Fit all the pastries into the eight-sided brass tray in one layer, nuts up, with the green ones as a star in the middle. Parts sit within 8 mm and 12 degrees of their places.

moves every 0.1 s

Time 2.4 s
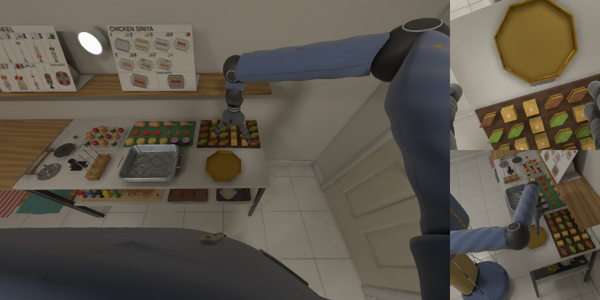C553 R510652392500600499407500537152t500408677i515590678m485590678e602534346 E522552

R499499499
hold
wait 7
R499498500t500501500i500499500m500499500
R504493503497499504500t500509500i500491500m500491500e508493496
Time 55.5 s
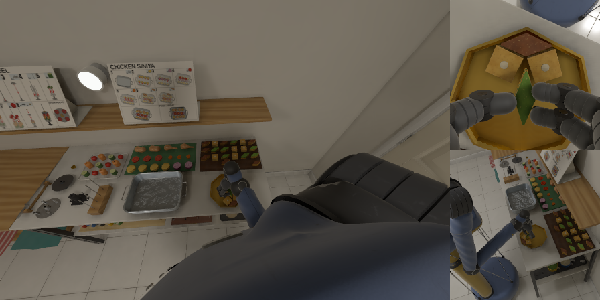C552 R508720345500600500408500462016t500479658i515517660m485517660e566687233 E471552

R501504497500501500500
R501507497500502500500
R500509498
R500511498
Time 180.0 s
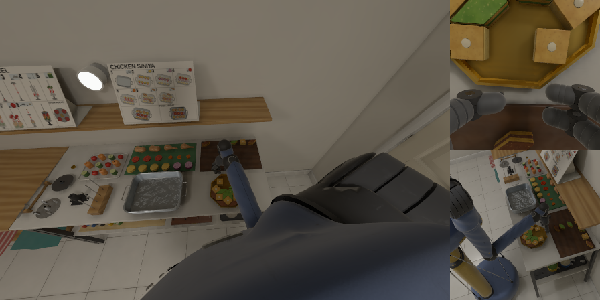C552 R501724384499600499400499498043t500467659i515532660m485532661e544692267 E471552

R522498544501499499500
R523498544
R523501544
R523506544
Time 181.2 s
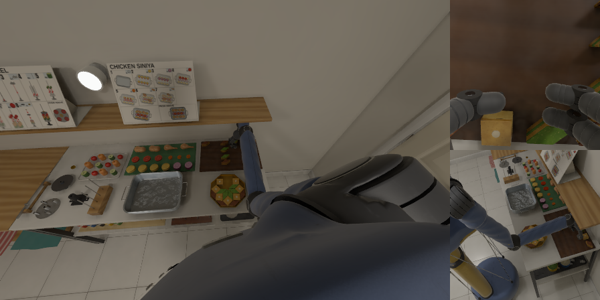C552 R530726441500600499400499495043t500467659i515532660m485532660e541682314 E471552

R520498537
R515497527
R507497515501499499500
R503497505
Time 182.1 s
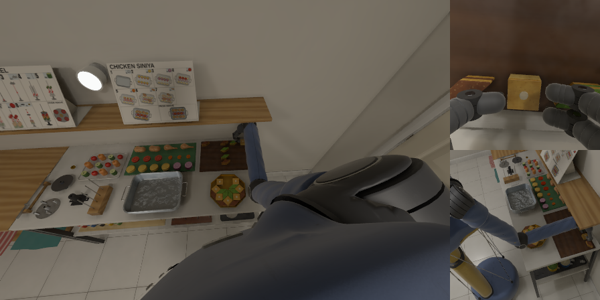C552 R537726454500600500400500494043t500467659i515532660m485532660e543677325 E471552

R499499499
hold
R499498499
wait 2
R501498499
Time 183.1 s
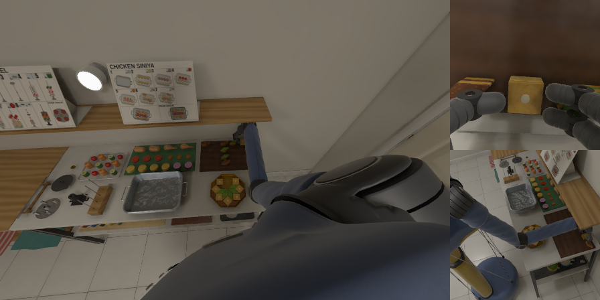C552 R537729454500600500400500494043t500467659i515532660m485532660e543677325 E471552

R500501499
hold
hold
Rt500508500i500495500m500495500
hold
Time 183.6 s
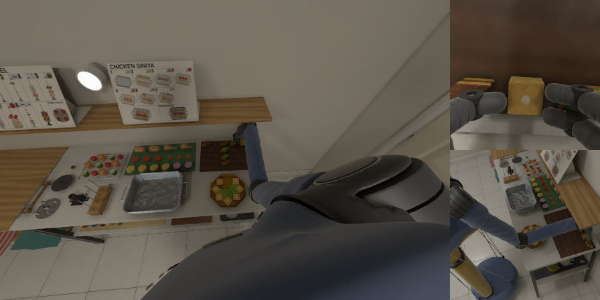C552 R537729454500600500400500494037t500470659i515530660m485530660e543678325 E471552

Ri500495500m500494500
Rt500498500i500499500m500499500
R499499499t500500499m500498499
Rt500502498i500498499m500498499
Rt500502499m500498499
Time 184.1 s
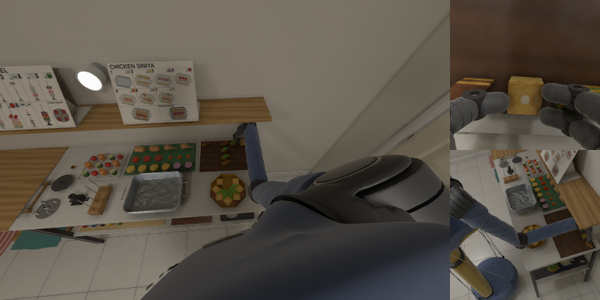C552 R537729454500600500400500494034t500471659i515527660m485527660e543677325 E471552

Rt500503499i500497499m500497499
R500496498t500503499
R500493498t500504498i500497499m500496499
R498492494501502500500t500505498i500497499
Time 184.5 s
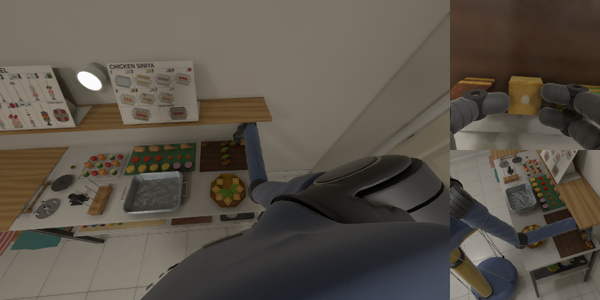C552 R537728454500600500400500494032t500472658i515527660m485526660e543678325 E471552

R494495487500505500500m500496499
R491498478500507500500i500497499
R490498473500508500500i500496499m500496499
R489498470500508500500
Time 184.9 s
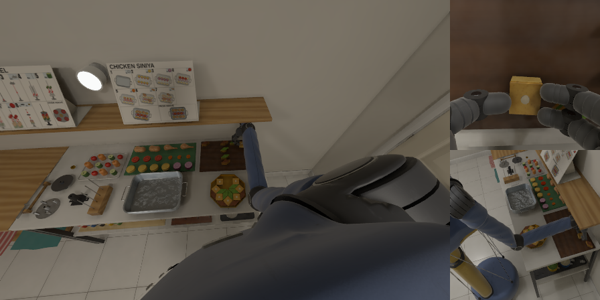C552 R533727445500600500400500505030t500473658i515526660m485526660e543681317 E471552

R488499470500508500500t500504498m500496499
R488499470500508500500
R488499470499508500500e503507479
R488499470499508500500e504507479
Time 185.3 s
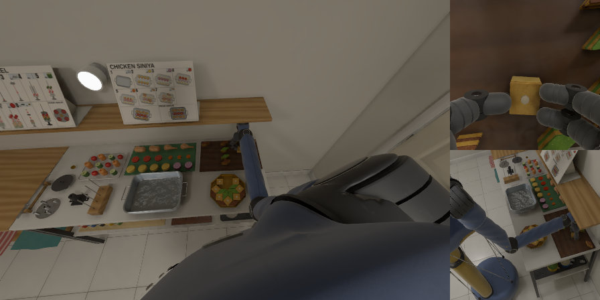C552 R528727433500600501401500517029t500473658i515525660m485525660e544685306 E471552

R488499471500508500500e503507479
R488499470500508500500e503506479
R488498469499508500500e503505479
R488498470499508500500e503505480
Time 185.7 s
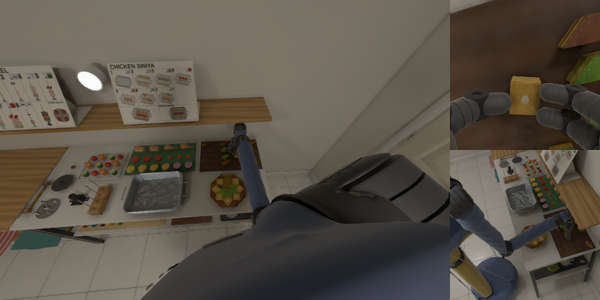C552 R524727422500600501404500527029t500474658i515525660m485525660e546688296 E471552

R488499470499508500500e504505479
R488497470500508501500e505504480
R488492470500508501500e505503481
R489486470499508500500e506503483
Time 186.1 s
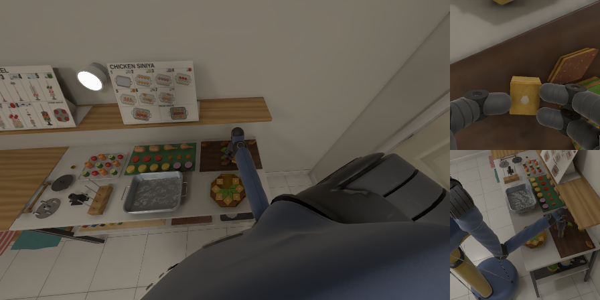C552 R518725408500600501408500540029t500474658i515525660m485525660e549690286 E471552

R488480470499508500500
R488482470499508500500
R488490470499508500500
R488497470499508500500
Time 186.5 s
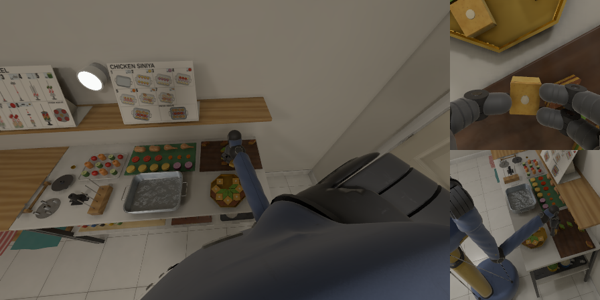C552 R514720396500600500414500551029t500474658i515525660m485525660e553691279 E471552

R489499470500508500500
R489499470500508500500
R488499470499508500500
R488499471499508501500
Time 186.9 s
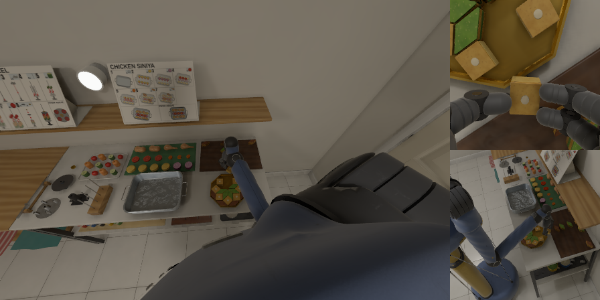C552 R508720384500600500421500561029t500474658i515525660m485525660e558691271 E471552

R488499471500508501500
R489499473500508500500
R492498478499508500500
R495499486499506500500
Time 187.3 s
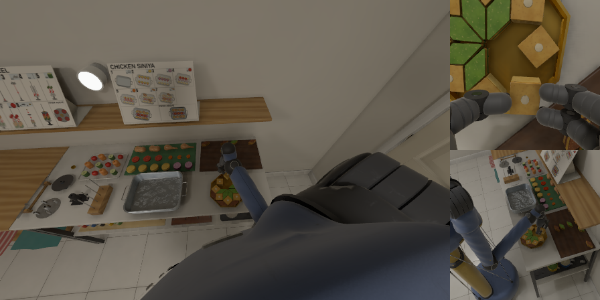C552 R505720375500600501428500569029t500474658i515525660m485525660e563691265 E471552

hold
hold
R500498499t500504499i500497499m500496498
hold
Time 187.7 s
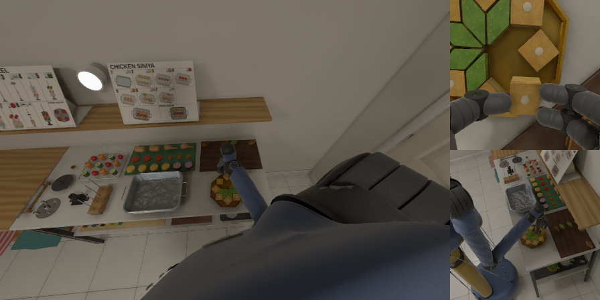C552 R504720373500600500429500570028t500474658i515525660m485525660e564691264 E471552

hold
hold
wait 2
R501502498
R501506497500501500500
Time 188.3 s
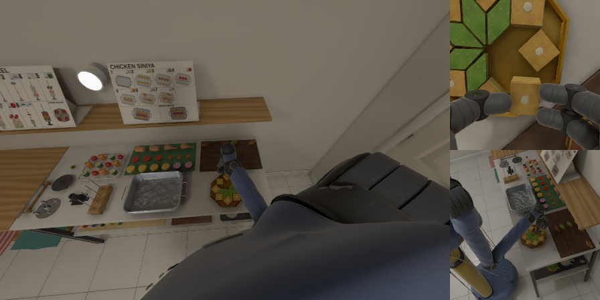C552 R505720373500600500429500570028t500474658i515524659m485524660e564691264 E471552

R501508497
R500509498
R500511499
R500512499
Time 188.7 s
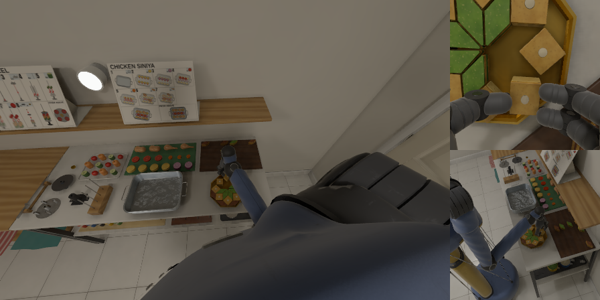C552 R505725373500600500430500571028t500474658i515524659m485524660e563691262 E471552

R500509499
R500505499
hold
hold
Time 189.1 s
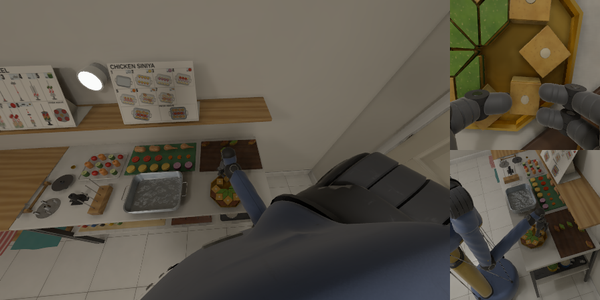C552 R505728373500600500430500571028t500474658i515524659m485524659e563691261 E471552

hold
Rt500502499i500498499m500498499
R499497499t500499500i500499500m500499500
Rt500498500i500502500m500502500
R500497499t500497500i500503500m500503500
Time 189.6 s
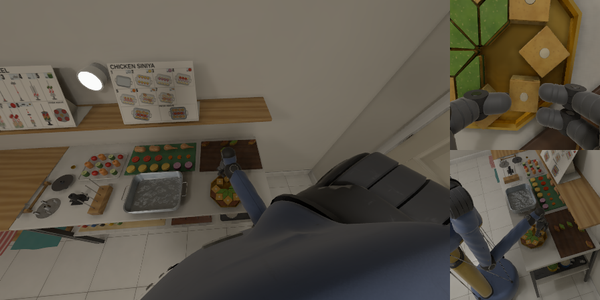C552 R505728373500600500430500571030t500473658i515525660m485525660e563691261 E471552

R500495499t500496500i500505500m500505500
R498491501
R491489514501502500500
R484489528500504500500
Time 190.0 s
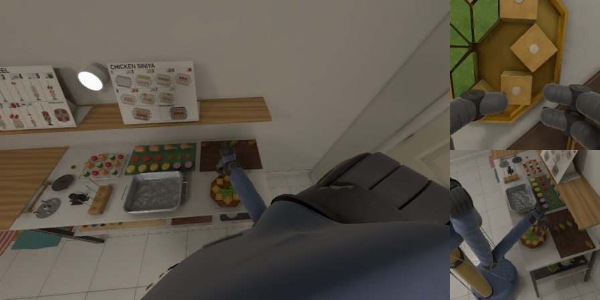C552 R504725375500600501430500572037t500469658i515529660m485529660e562691264 E471552

R478493538500505500500
R475496542500505500500
R475498543500505500500
R475498543501505500500e476494543
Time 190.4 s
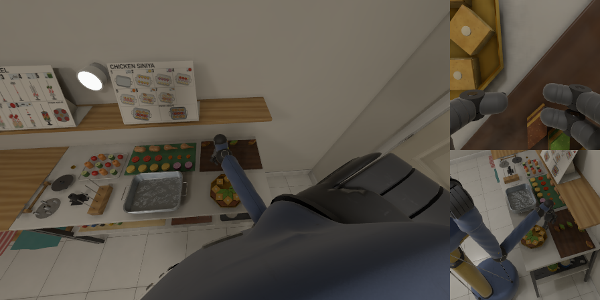C552 R494724393501600499436501577037t500469658i515529660m485529660e552691282 E471552

R475502543501505501500e476493541
R475505543501505501500e474492539
R474504542501505500500e471490538
R474501543501505500500e472488538
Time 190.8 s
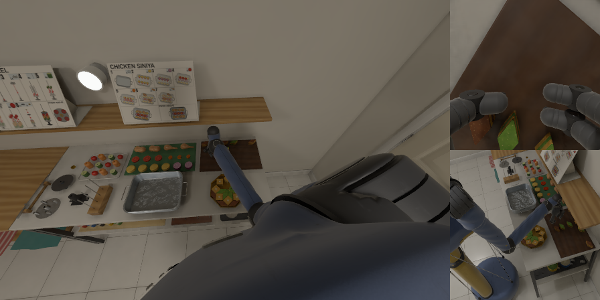C552 R482726414501600499443501582037t500469658i515529660m485529660e542687300 E471552

R475499543501505500500
R475498543502505500500
R475497543502505501500
R475498543501505501500
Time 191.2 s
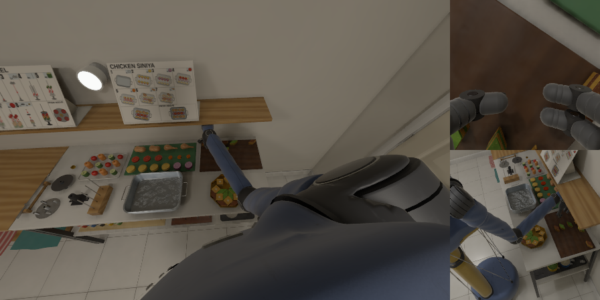C552 R472726433500600499449501586037t500469658i515529660m485529660e530680316 E471552

R475498543501505500500
R476497541502505500500
R481497532502505501500
R487498521502504501500
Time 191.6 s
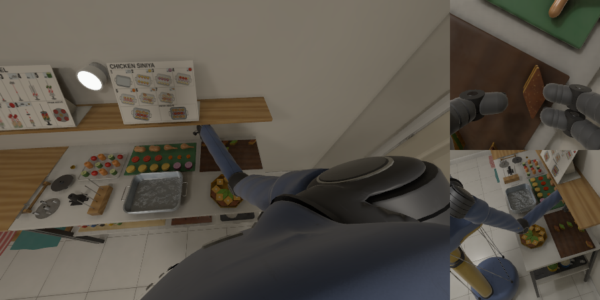C552 R463726448500600499456501590037t500469658i515529660m485529660e519670331 E471552

R494498509
R499497501501501500500
hold
hold
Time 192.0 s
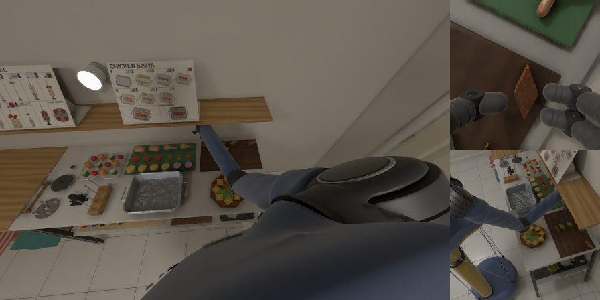C552 R462726449500600500457500590037t500469658i515529660m485529660e517669333 E471552

R498498498t500503500i500497500m500497500
R497499498t500504500i500499500m500499500
R498503498t500503500i500498500m500498500
R499507499i500500501m500500501
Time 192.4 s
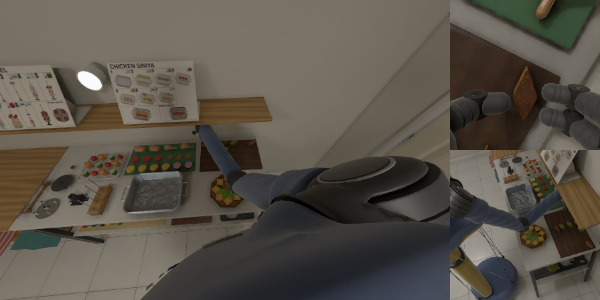C552 R461727450500600500457500590032t500473658i515528659m485527660e517669333 E471552

R500507499t500502499i500499500m500499500
Rt500504498i500497499m500497499
Rt500499500i500499500m500499500
Rt500501500i500498500m500498500
Rt500498502i500500501m500500501
